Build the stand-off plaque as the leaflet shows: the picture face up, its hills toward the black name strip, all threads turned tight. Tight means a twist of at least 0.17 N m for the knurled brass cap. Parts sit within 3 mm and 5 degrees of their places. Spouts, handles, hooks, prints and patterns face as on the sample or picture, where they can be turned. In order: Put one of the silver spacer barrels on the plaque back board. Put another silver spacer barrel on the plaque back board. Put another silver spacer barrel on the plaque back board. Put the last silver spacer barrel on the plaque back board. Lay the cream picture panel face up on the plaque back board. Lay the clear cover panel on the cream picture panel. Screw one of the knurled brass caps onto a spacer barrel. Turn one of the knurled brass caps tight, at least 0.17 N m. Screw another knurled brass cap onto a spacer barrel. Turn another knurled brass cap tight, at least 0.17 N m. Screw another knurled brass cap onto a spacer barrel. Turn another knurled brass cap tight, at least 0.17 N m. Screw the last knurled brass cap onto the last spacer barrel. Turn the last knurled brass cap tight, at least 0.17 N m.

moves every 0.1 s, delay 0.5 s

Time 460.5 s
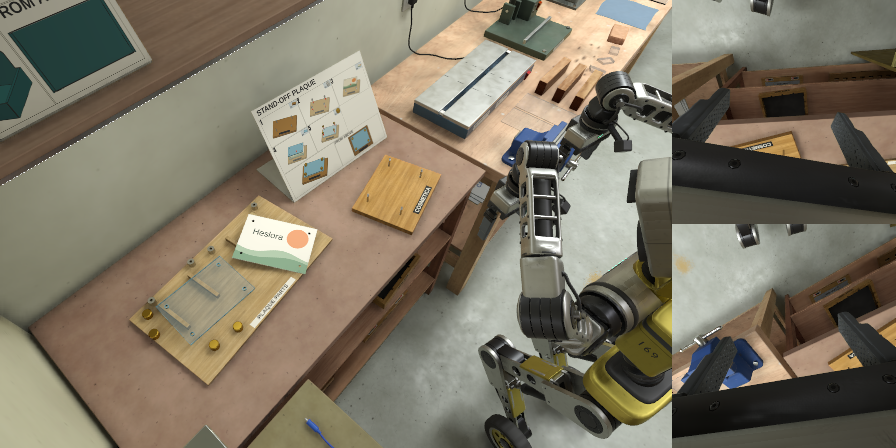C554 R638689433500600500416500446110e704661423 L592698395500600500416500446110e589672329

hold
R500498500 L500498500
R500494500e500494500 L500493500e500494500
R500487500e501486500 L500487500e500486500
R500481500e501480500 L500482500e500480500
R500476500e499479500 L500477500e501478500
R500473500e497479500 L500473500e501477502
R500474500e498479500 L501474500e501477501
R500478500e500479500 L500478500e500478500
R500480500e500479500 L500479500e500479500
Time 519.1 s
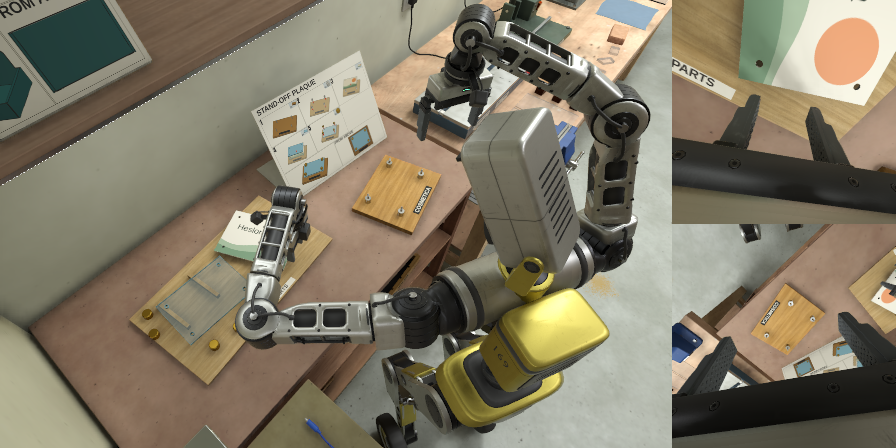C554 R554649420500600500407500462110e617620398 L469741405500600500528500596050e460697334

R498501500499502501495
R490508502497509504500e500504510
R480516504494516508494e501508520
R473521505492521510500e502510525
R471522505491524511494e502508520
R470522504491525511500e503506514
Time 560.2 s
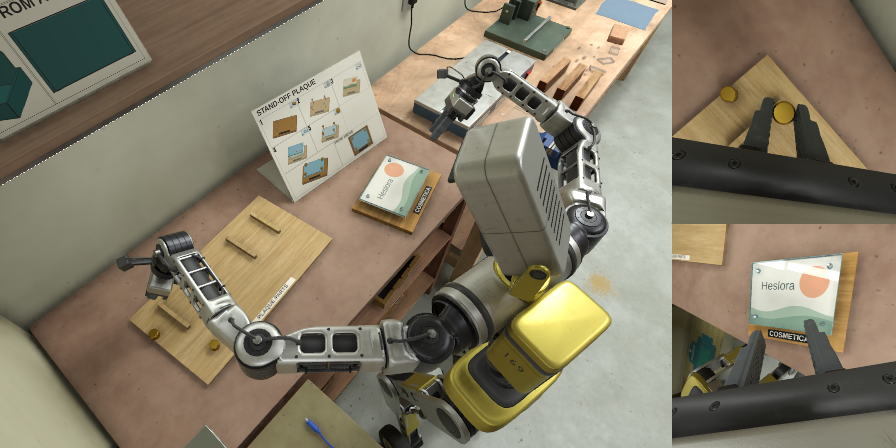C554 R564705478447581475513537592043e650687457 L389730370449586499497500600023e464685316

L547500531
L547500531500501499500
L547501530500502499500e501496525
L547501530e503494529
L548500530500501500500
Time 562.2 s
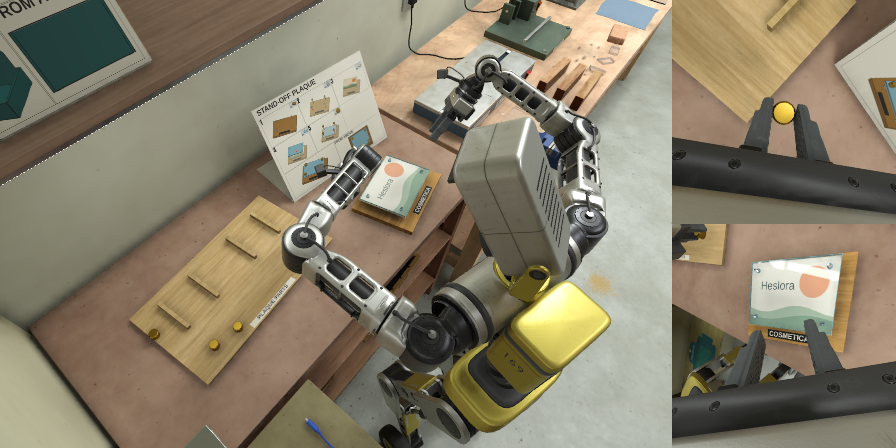C554 R564706478447581475513537592043e650688457 L489730435450587504507500600023e482682370

L521500514501501500500
hold
hold
hold
L500507500
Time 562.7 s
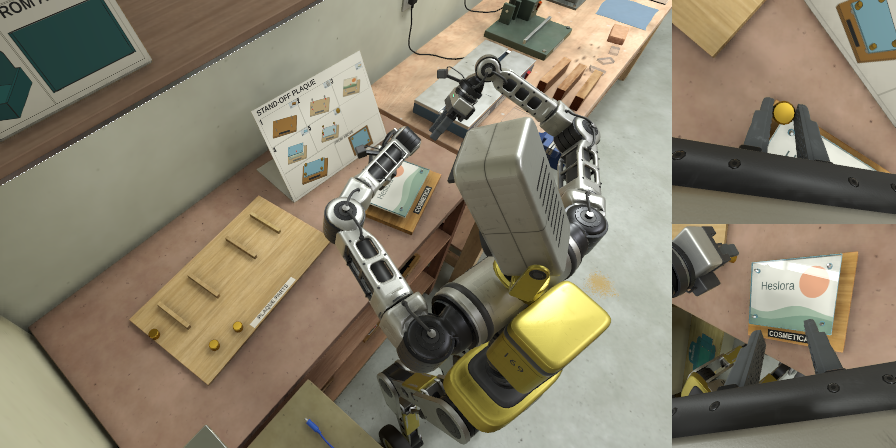C554 R564706478447581475513537592043e650688457 L514730451450587505510501599023e503683387

L499515500e500503501
L499519500e500506501
L499517500
L500513499
L500509499
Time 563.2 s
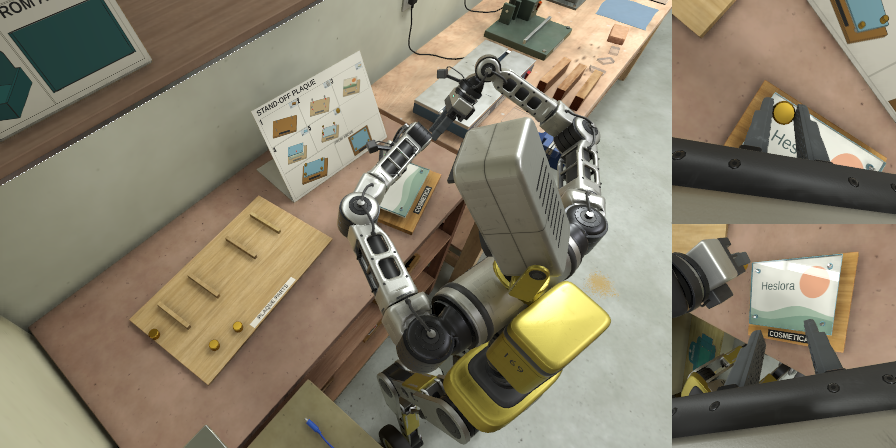C554 R563705478447581475513537592043e650688457 L519730454450587506511500599023e509683390

L500506500
L500506500
hold
hold
hold
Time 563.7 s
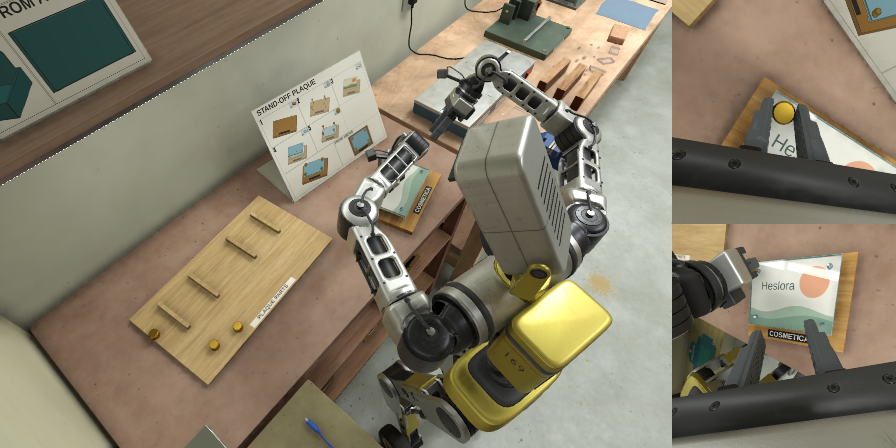C554 R564705478447581475513537592043e650687457 L519738454450587506511500599023e508687390

L500502500
L500504500500500500531
hold
hold
hold
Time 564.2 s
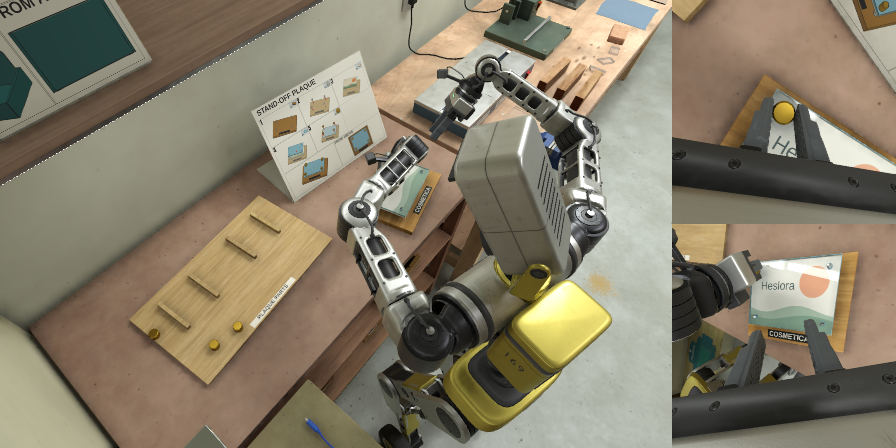C554 R564706478447581475513537592043e650687457 L519741454450587506511500599023e508688390

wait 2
L500500500499500495500
L500501500499497490500
L500501499500486490500
L501501498500472493500
L502501496501458494500
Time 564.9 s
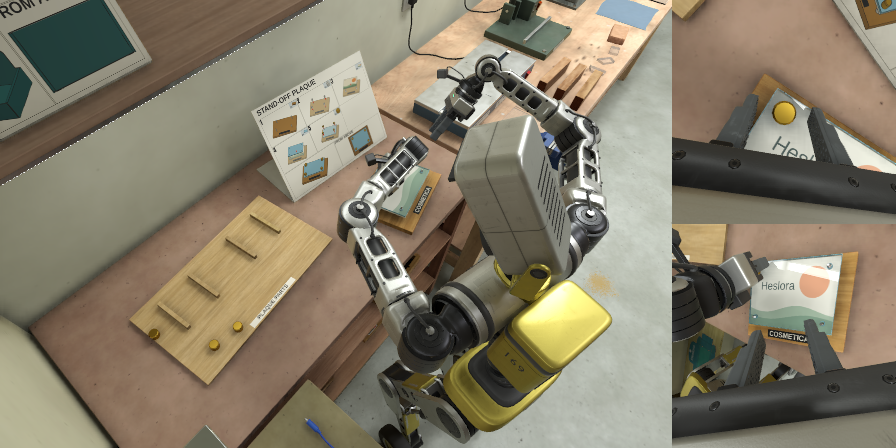C554 R564705478447581475513537592043e650687457 L519742454450587506511500599054e508689390

L502501496502449495500
L502500496503445495500
L504500497504444496500
L503501498505443497500
L503501499505444498500
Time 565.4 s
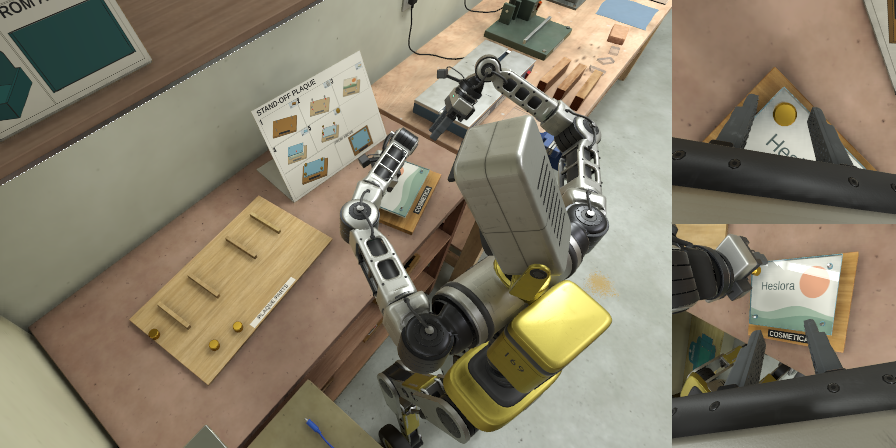C554 R563705478447581475513537592043e650687457 L519742454462592496490500600054e510690391

L502500501506444499500
L502500502506443500500e474504493
L501500502506443501500
L500500502505444502500
L500500503505443503500e470508487
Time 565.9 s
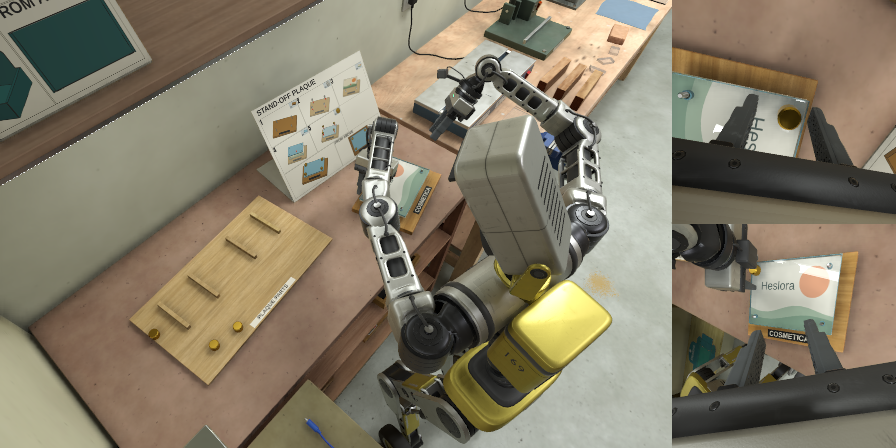C554 R564705478447581475513537592043e650687457 L521743452490596474407499536054e521691394

L500501503504443504500
L499500503503443505500
L498500502502443505500
L498500502501443505500
L498500501500443505500e494503495
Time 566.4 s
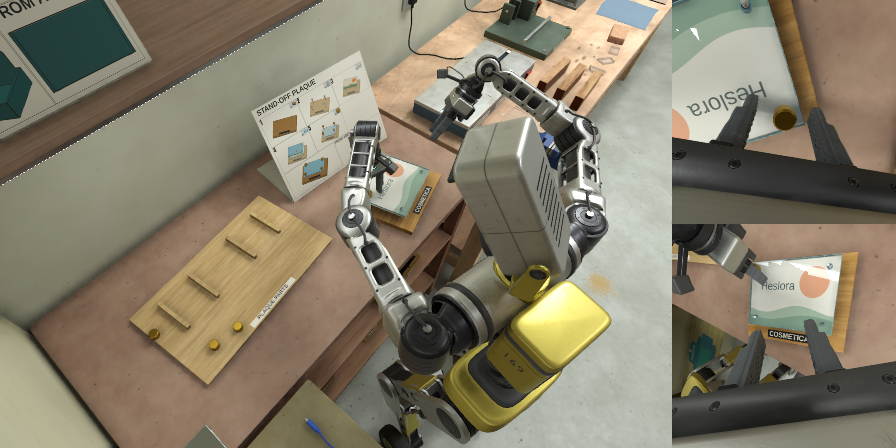C554 R563705478447581475513537592043e650687457 L522743453510598486422500438054e509695390

L498501501499443504500
L498500500498445503500
L499500500498455503500
L499500500498467503500
L499500500498482502500
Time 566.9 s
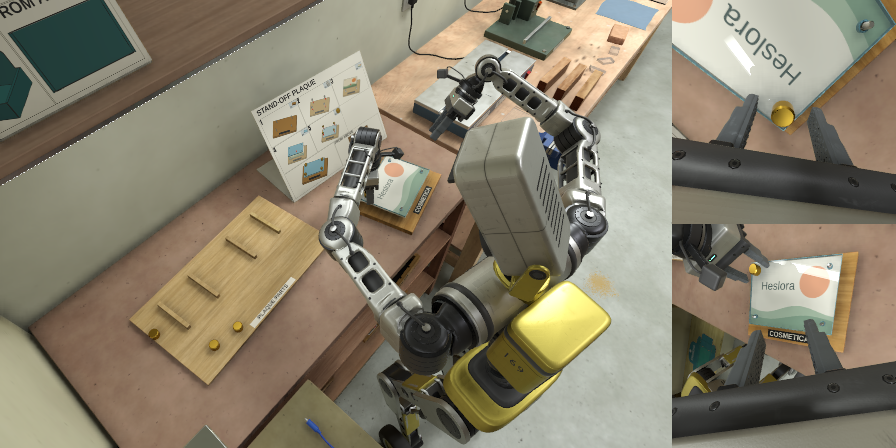C554 R564705478447581475513537592043e650688457 L521743454507600501514500401054e500699385

hold
hold
L500500500500500500500
hold
L500500500500502500468
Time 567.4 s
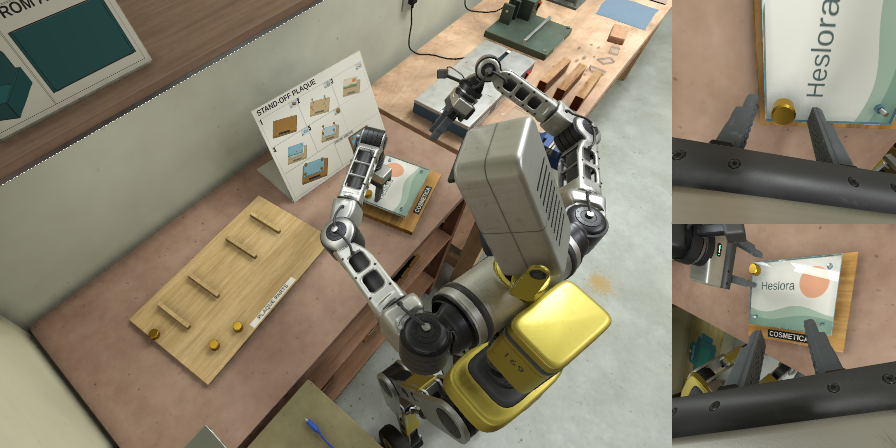C554 R564705478447581475513537592043e650687457 L520743454500600501581500442054e501700385

L500500500500511500500
L500500500500522500500e497495498
L500500500500537500497
L500500500500550500500
L500500500500556500500
L500500500500557500496
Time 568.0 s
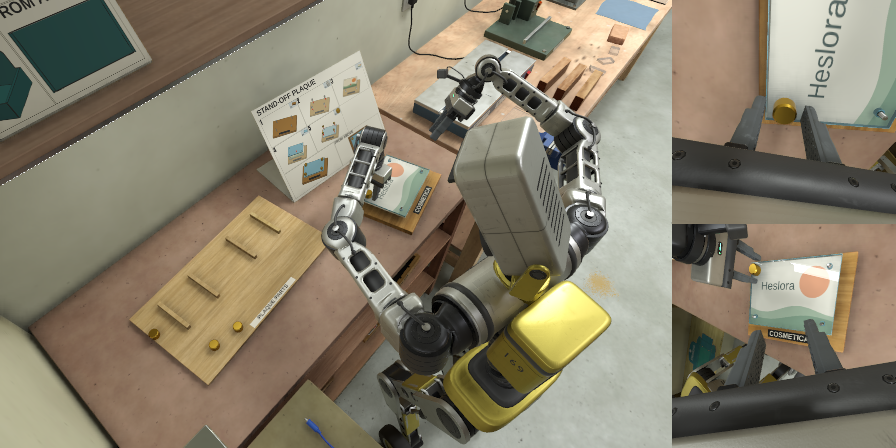C554 R564705478447581475513537592043e650687457 L520743454500600500581500441025e501699386

L500500500500557500508
L500500500500557500500e498493500
L500500500500557500500
L500500500500557500500
L500500500500557500500
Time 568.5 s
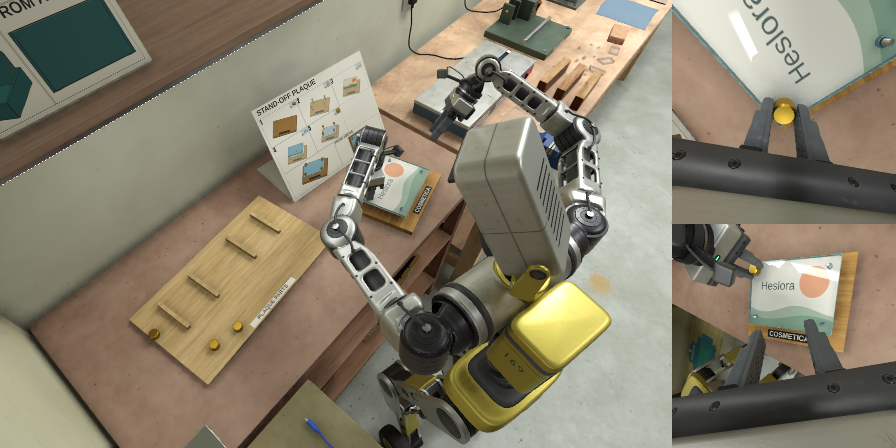C554 R564705478447581475513537592043e650688457 L520743454500600500514500401023e500698385

L500500500500557500500
L500500500500557500500
L500500500500557500500e499495500
L500500500500557500500
L500500500500556500500
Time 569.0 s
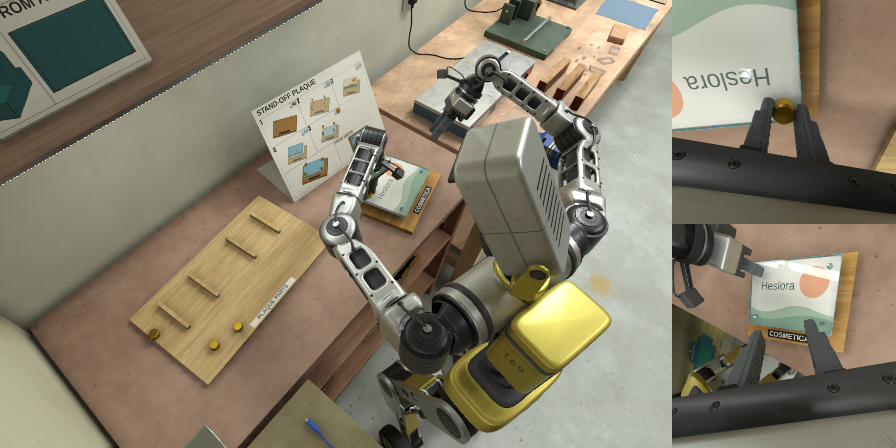C554 R564705478447581475513537592043e650688457 L520743454500600500421500439023e500696385

L500500500500556501500
L500500500500557501500
L500500500500557500500e499497499
L500500500500557500500
L500500500500557500500
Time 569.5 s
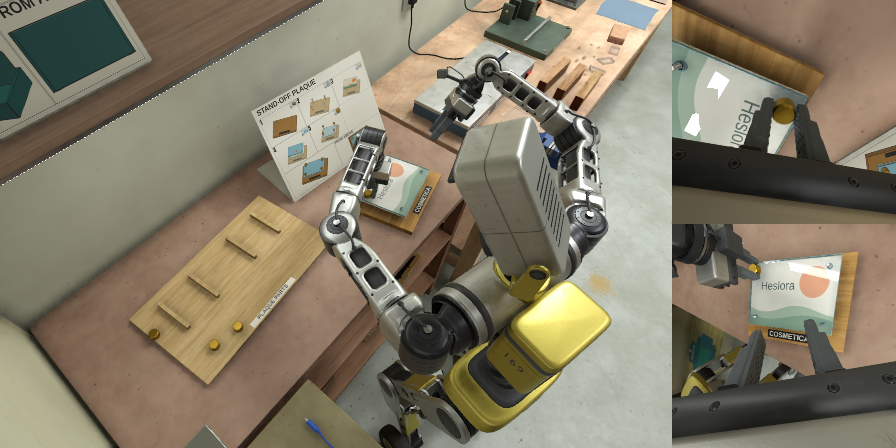C554 R564706478447581475513537592043e650688457 L520743454500600500407500537023e499694385

L500500500500557500500
L500500500500557500500e499497499
L500500500500557500500
L500500500500557500500
L500500500500557500500
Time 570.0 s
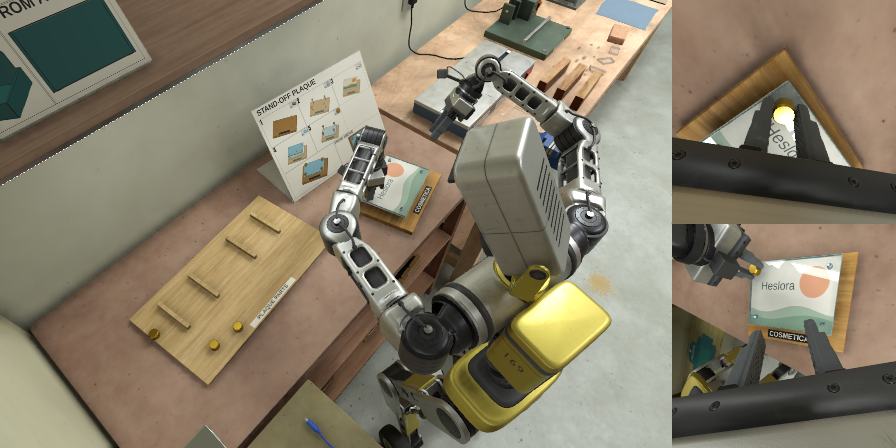C554 R564705478447581475513537592043e650688457 L520743454500600500485500599023e499694385

L500500500500557500500e499496499
L500500500500555500500
L500500500500546500500
L500500500500533500500
L500500500500518500500
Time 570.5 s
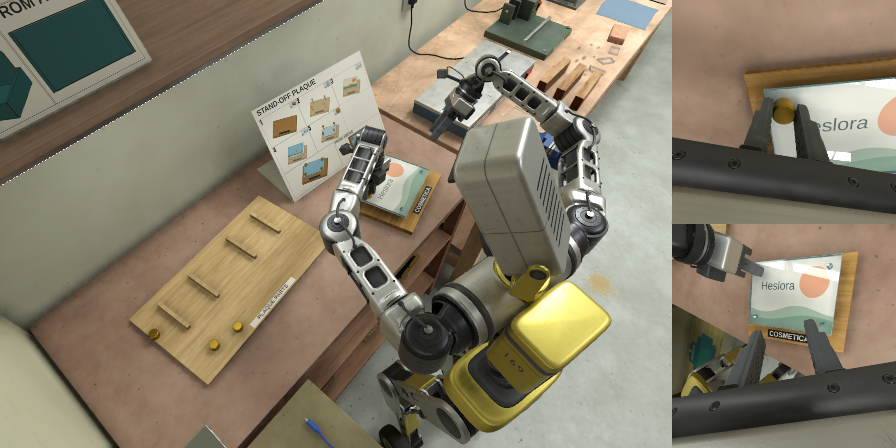C554 R564705478447581475513537592043e650688457 L520743454500600500578500562023e499693385

hold
hold
hold
L500500500500486500512
L500500500500470500500
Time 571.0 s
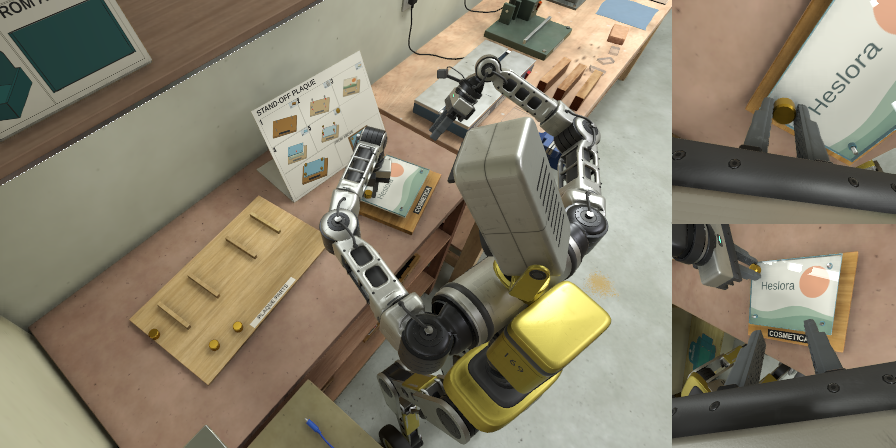C554 R564706478447581475513537592043e650688457 L520743454500600500599500490023e499692385

L500500500500457500500e500500500
L500500500500448500500
L500500500500444500500
L500501500500443500500e500501500
L500500500500443500500
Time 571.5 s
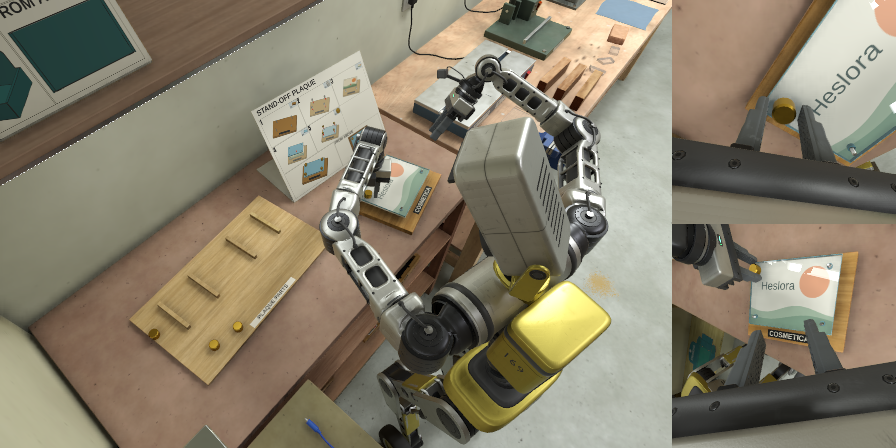C554 R564705478447581475513537592043e650688457 L520743454500600500600500498035e499692385

L500499500500443500500
L500500500500443500500
L500500500500443500500e500498501
L500500500500443500500
L499500500500443500500
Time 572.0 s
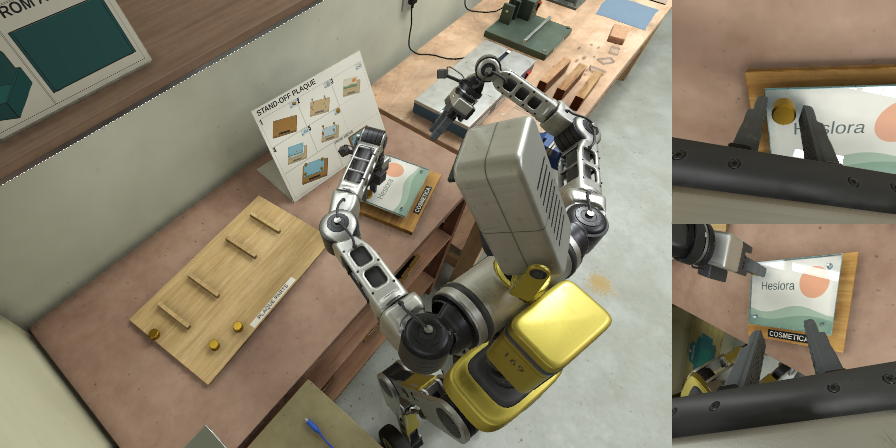C554 R564705478447581475513537592043e650687457 L520743454500600500558500581035e499693385

L500500499500443500500
L500500499500443500500
L500500500500443500500
L500501500500443500500e501500501
L501501500500444500500
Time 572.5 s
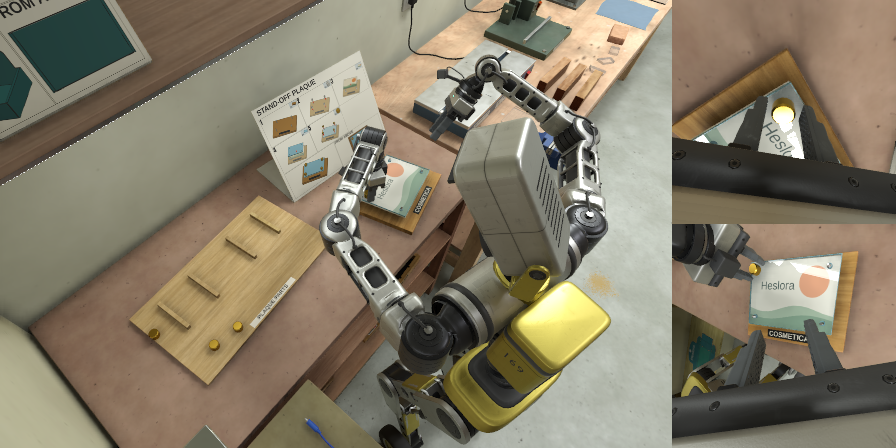C554 R564706478447581475513537592043e650688457 L520743454500600500459500591035e499693385

L500500500500444500500
L500500500500443499500
L500500500500443500500
L500500500500443500500e500500500
L500500500500443500500
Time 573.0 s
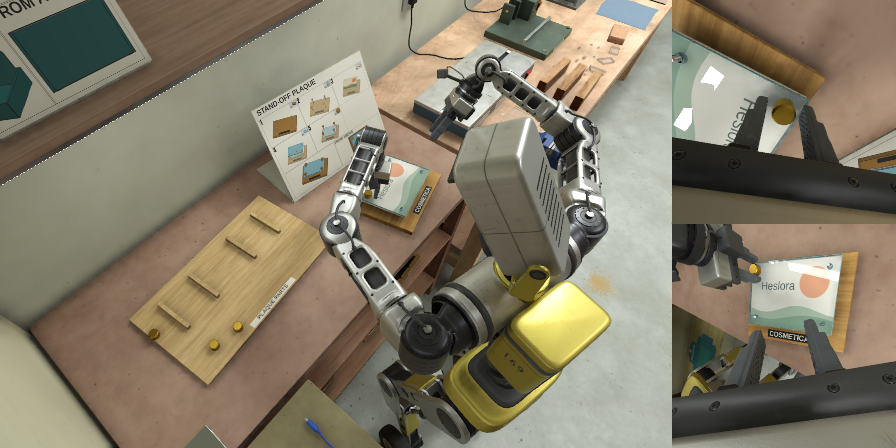C554 R563705478447581475513537592043e650688457 L520743454500600500402500520035e500695385

L499499500501443500500
L500500500500443500500
L500500500500443500500
L500500500500443500500e500503499
L500500500500443500500
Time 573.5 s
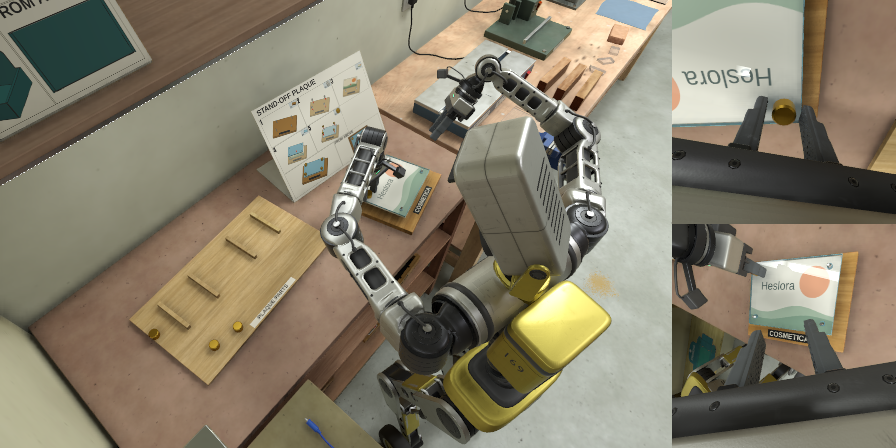C554 R564705478447581475513537592043e650687457 L520743454500600500433500426035e500696385

L500500500500445500500
L501500500500455500500e500501499
L500501500500467500500
L500500500500482500500
L500500500500494500500
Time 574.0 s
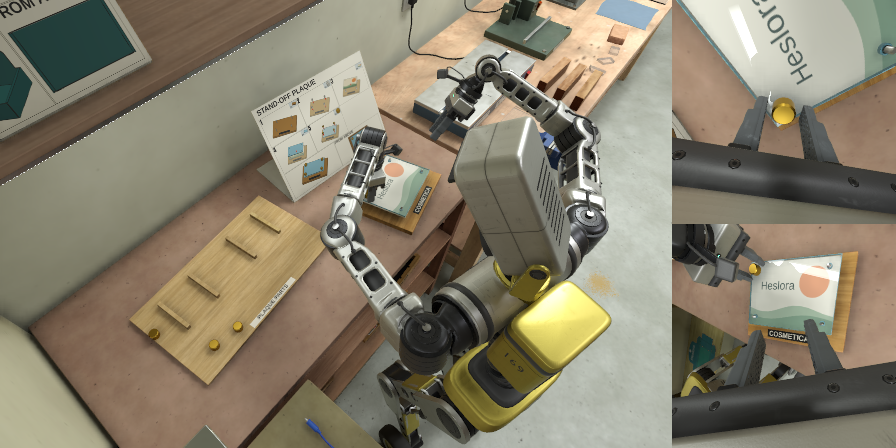C554 R564706478447581475513537592043e650687457 L520743454500600500541500409035e500698385

hold
L500500500
L500500500500502500487
L500500500500514500500
L500500500500529500500
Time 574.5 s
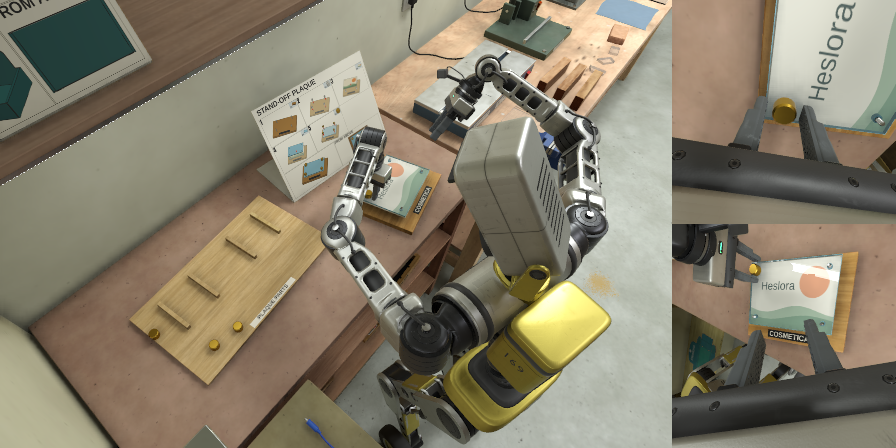C554 R563705478447581475513537592043e650687457 L520743454500600500586500449035e501699385

L500500500500543500497
L500500500500552500500
L500500500500556500500e498495499
L500500500500556500500
L500500500500557500500
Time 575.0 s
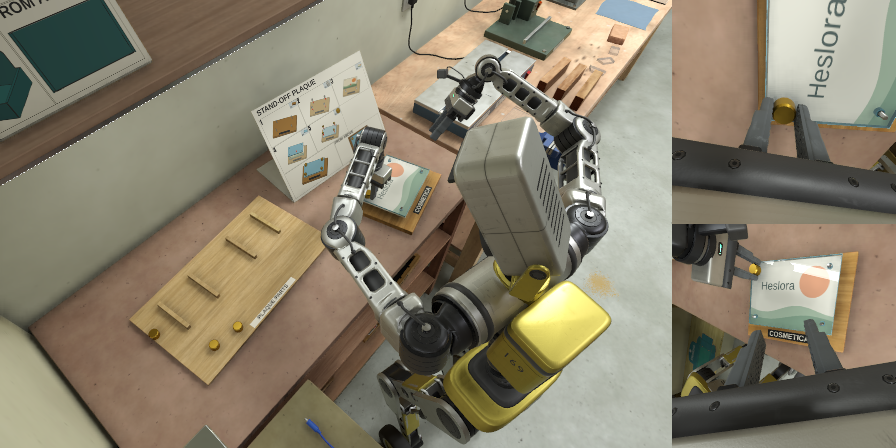C554 R564706478447581475513537592043e650687457 L520743454500600500578500437024e501699385

L500500500500557500500
L500500500500557500500
L500500500500557500500e499496500
L500500500500557500500
L500500500500557500500
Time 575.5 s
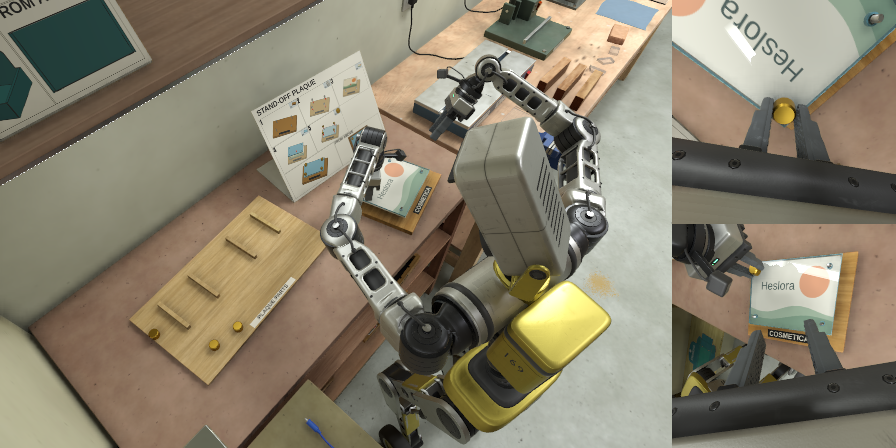C554 R564706478447581475513537592043e650688457 L520743454500600500493500400024e500697385

L500500500500557500500e499495500
L500500500500557500500
L500500500500557500500
L500500500500557500500
L500500500500557500500
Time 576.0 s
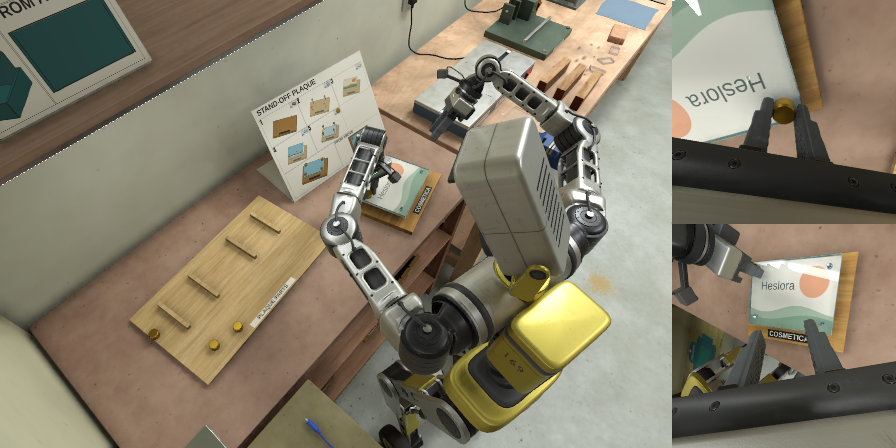C554 R564706478447581475513537592043e650688457 L520743454500600500415500447024e500696385

L500500500500557500500e499497499
L500500500500557500500
L500500500500557500500
L500500500500557500500
L500500500500557500500e499497499
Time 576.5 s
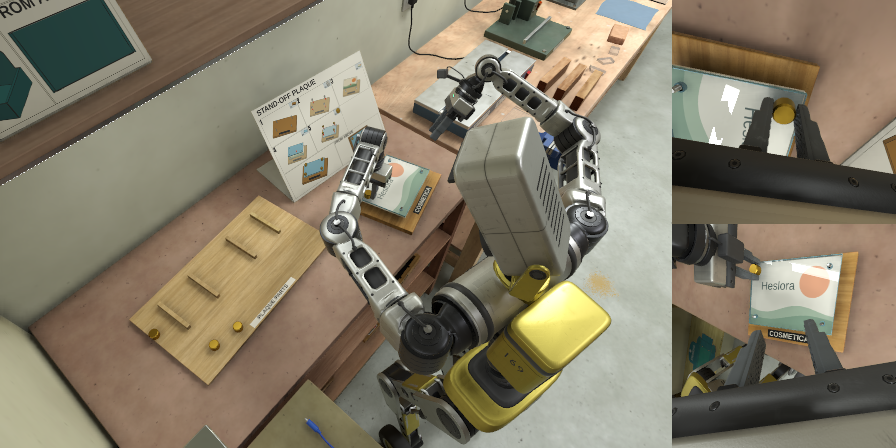C554 R564705478447581475513537592043e650688457 L520743454500600500417500556024e500695385

L500500500500557500500
L500500500500557500500
L500500500500557500500
L500500500500557500500e500496501
L500500500500557500500
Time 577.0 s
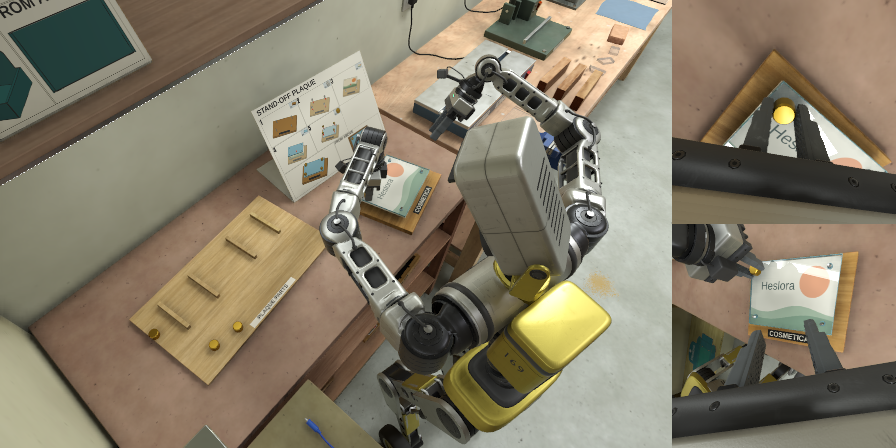C554 R564706478447581475513537592043e650687457 L520743454500600500507500600024e500694385

L500500500500555500500
L500500500500545500500
L500500500500533500500
L500500500500518500500
hold
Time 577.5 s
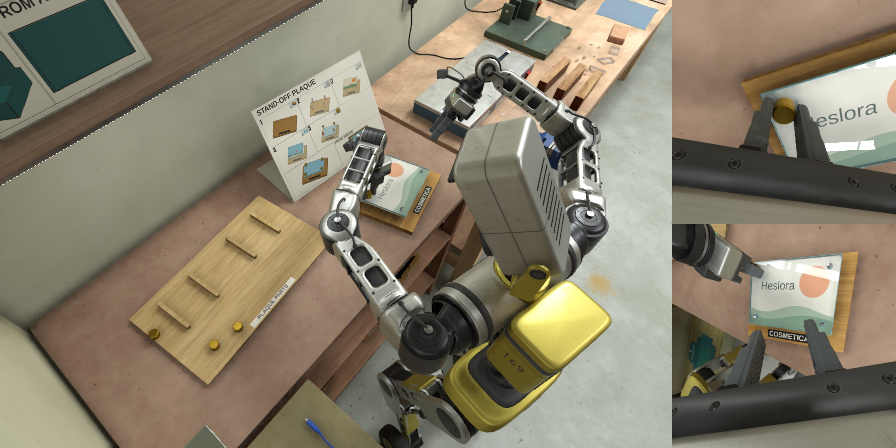C554 R564706478447581475513537592043e650687457 L520743454500600500590500544024e499693385

hold
L500500500500486500511
L500500500500470500500e499497499
L500500500500457500500
L499500500500448500500
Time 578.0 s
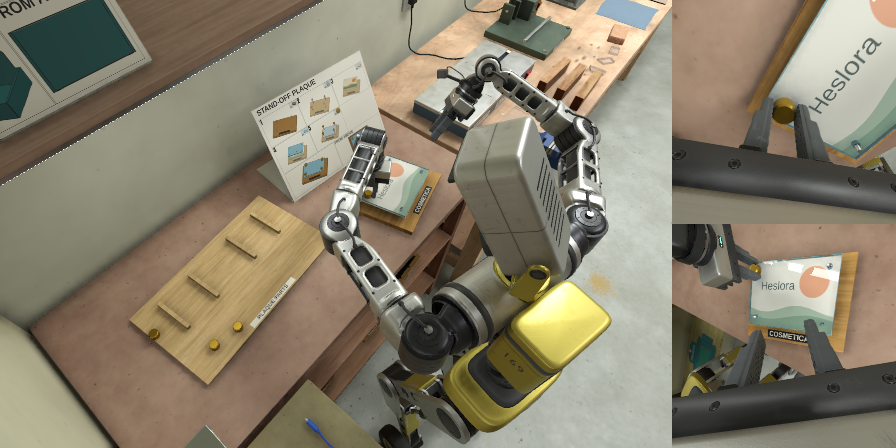C554 R564705478447581475513537592043e650687457 L520743454500600500599500484024e499692385

L500500500500444500500
L500500500500443500500
L500500500500443500500e500500500
L500500500500443500500
L500500500500443500500
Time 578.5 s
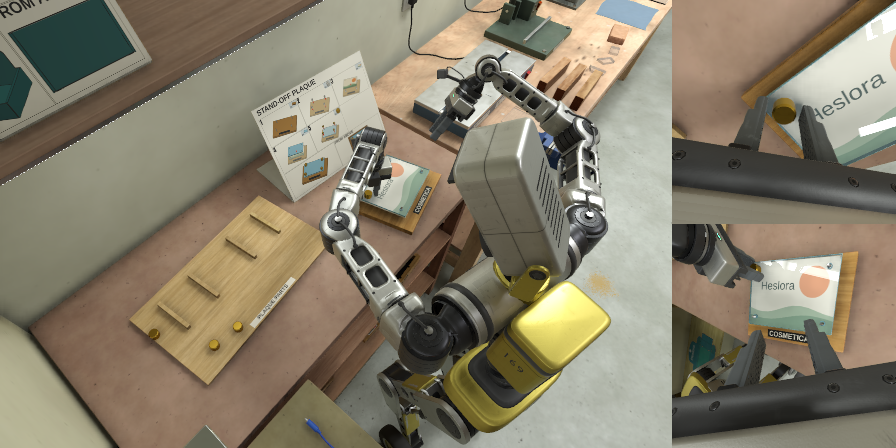C554 R564706478447581475513537592043e650688457 L520743454500600500595500531035e499692385

L501501500500443500500
L500500500500443500500e500501500
L500500500500443500500
L500500500500443500500
L500500500500443500500
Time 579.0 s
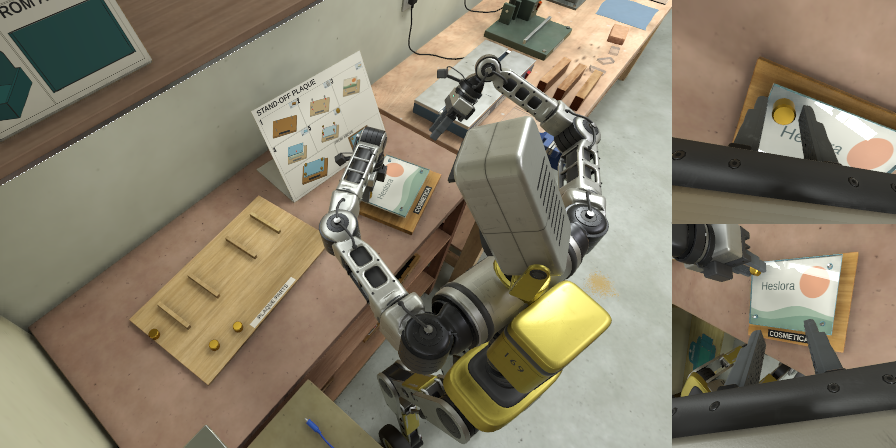C554 R564705478447581475513537592043e650687457 L520743454500600500520500598035e499693385

L500500500500443500500e500499500
L500500500500443500500
L500500500500443500500
L500500500500443499500
L500500500500443499500
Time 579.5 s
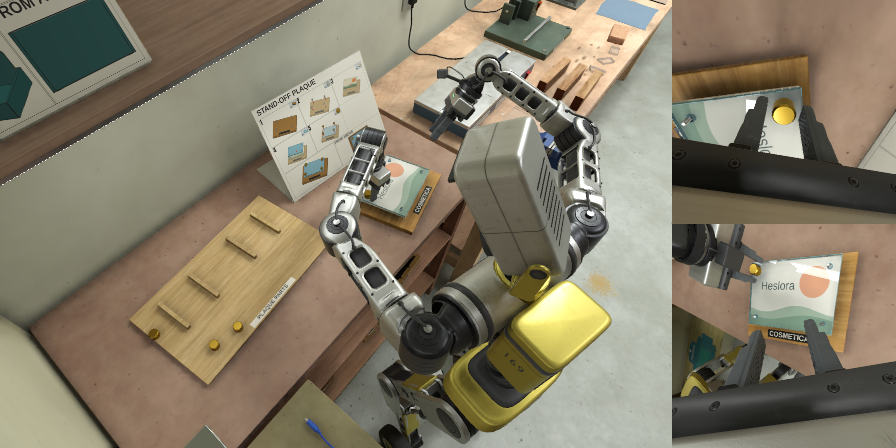C554 R564706478447581475513537592043e650687457 L520743454500600500425500566035e499694385

L499500500500443500500e500501500
L500500500500444500500
L500500500500443500500
L500500499500443500500
L500500500500443500500e500501500
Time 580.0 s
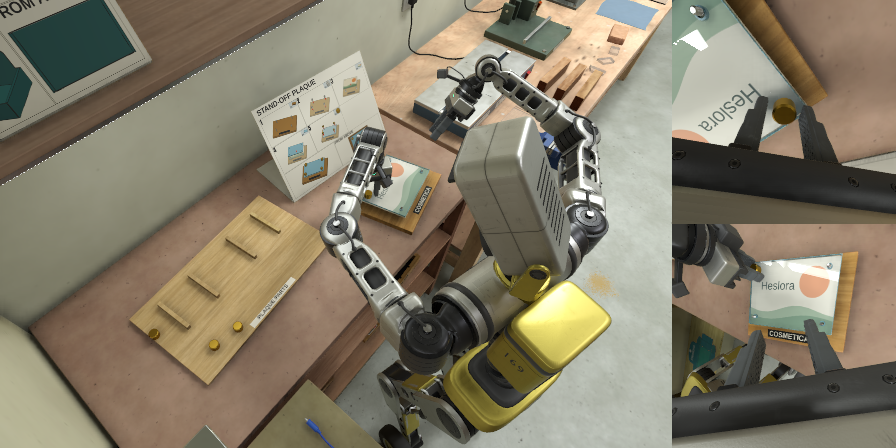C554 R564705478447581475513537592043e650687457 L520743454500600500405500469035e500695385

L500500500500443500500
L500500500500443500500
L501500500500443500500
L500500500500445500500
L500500500500455500500e500502499
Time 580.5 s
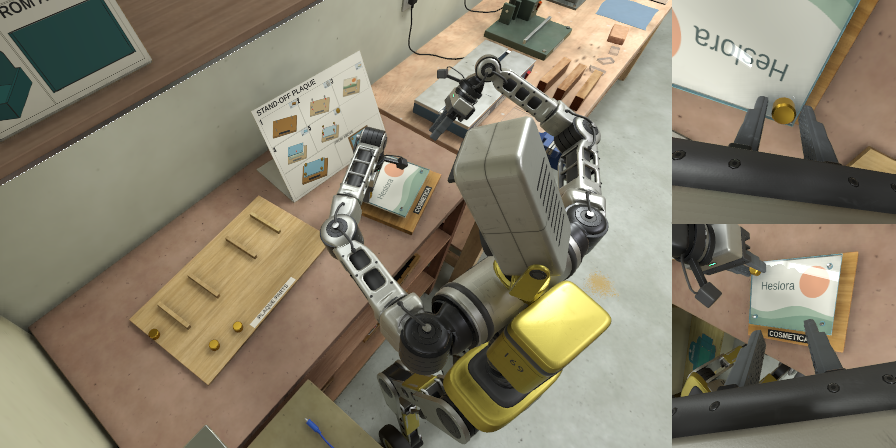C554 R564705478447581475513537592043e650687457 L520743454500600500479500402035e500697385

L500500500500467500500
L500500500500482500500
hold
L500500500
hold
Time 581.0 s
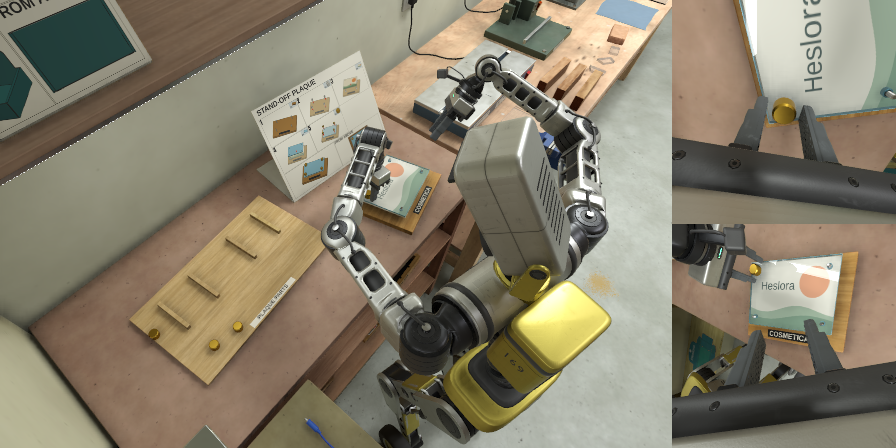C554 R564705478447581475513537592043e650687457 L520743454500600500573500431035e501699385

L500499500500501500488
L500500500500504500500
L500500500500510500500
L500500500500527500497
L500500500500545500500
L500500500500554500500e498493500
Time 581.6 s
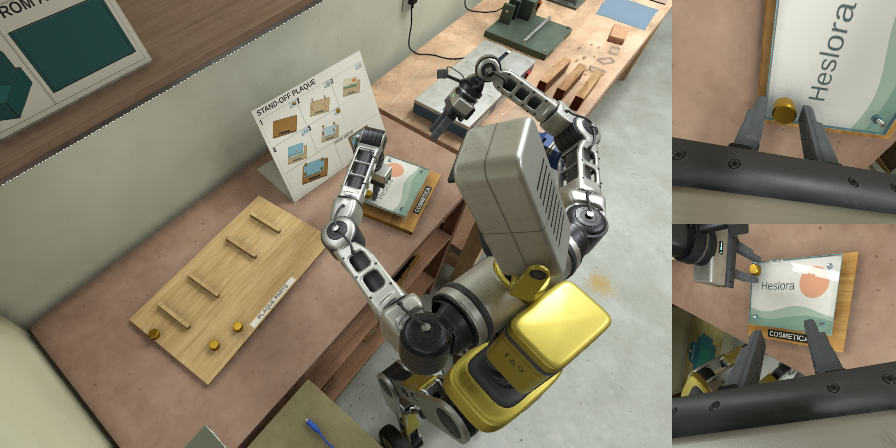C554 R564705478447581475513537592043e650688457 L520743454500600500586500449035e501699385

L500500500500556500496
L500500500500556500508
L500500500500556500500
L500500500500557500500
L500500500500557500500
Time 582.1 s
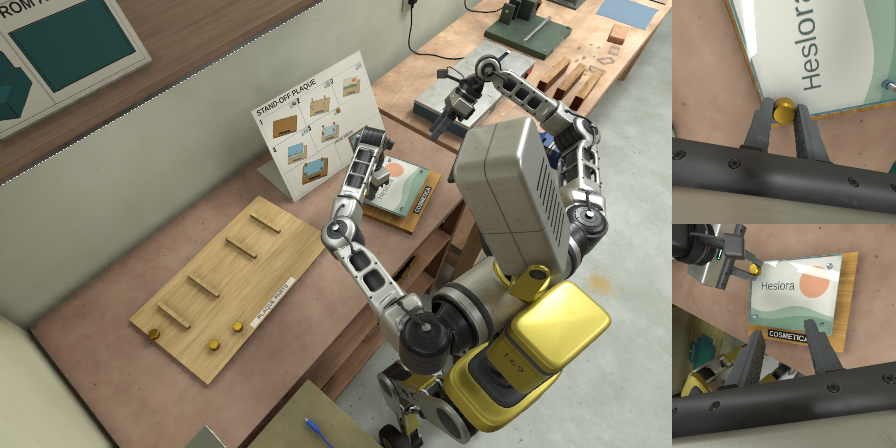C554 R563706478447581475513537592043e650688457 L520743454500600500552500415023e501699386

L500500500500556500500e498494499
L500500500500556500500
L500500500500556500500
L500500499500556500500
L500500499500556500500
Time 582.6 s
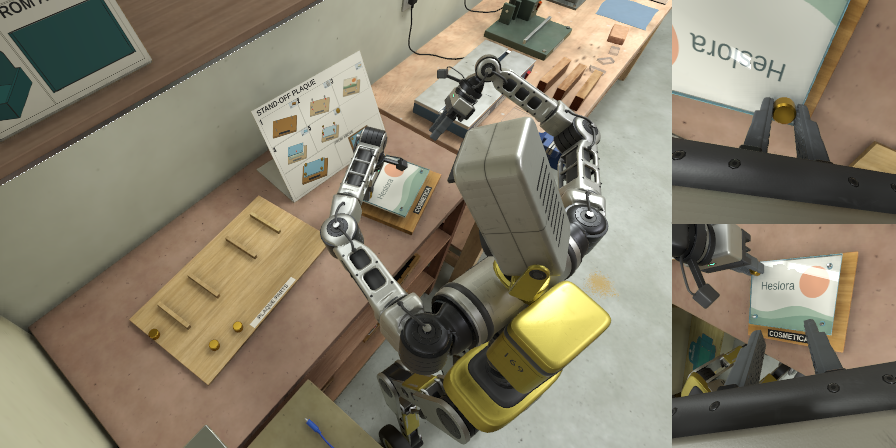C554 R564706478447581475513537592043e650688457 L520743454500600500453500412023e500697385

L500500499500556500500
L500500499500557500500e499495501
L500500499499557500500
L500500499499556500500
L499500500500556500500
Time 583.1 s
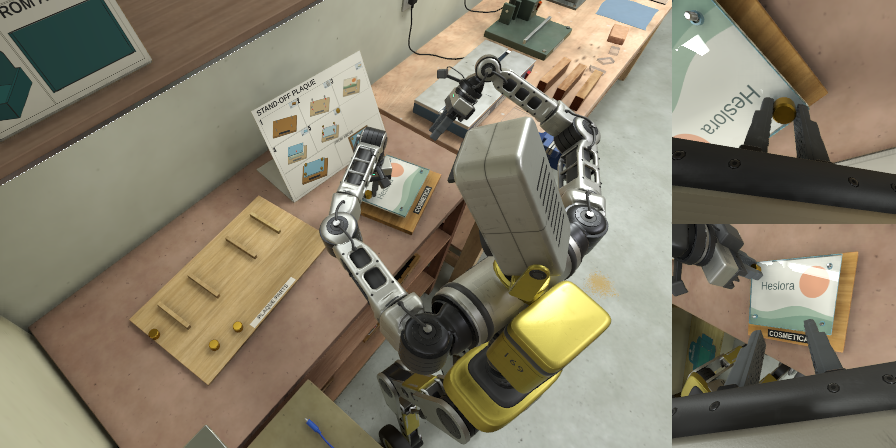C554 R564706478447581475513537592043e650688457 L520743454500600500400500494023e500695385

L499500500500556500500
L499500500500556500500e499496499
L499500500500556501500
L499500500500556501500
L499500500500556500500
